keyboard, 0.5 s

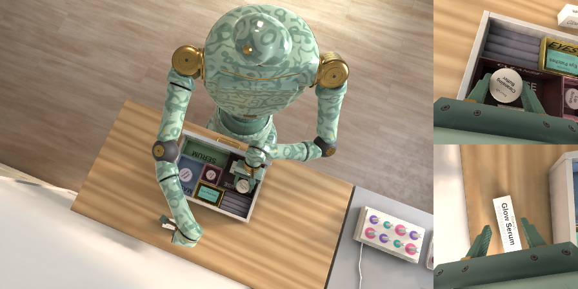R -166 1241 -18, -33 94 9, 25 0 97, 58. L 101 1264 143, -21 82 -53, -93 0 36, 55. Base. Camera 2094, -1 97 25, 100 1 0

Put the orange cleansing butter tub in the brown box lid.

L> f21 x5
